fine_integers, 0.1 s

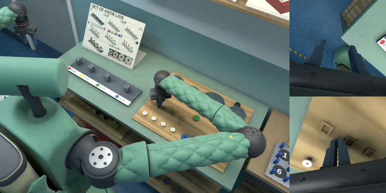R 613 -154 35, -1 0 -100, 70 -71 -1, 4. L 450 663 183, 0 0 -100, 48 -88 0, 48. Base. Camera -149 -531 1124, 54 34 -77, 57 -82 4
61334,-15426,3548,-29017,-11941,74,400,44995,66317,18339,30434,7756,-32,4823,0,0,0

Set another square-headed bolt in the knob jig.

61354,-15407,4125,-29012,-11941,46,0,44991,66311,18347,30437,7758,-32,4823,-1,3,2
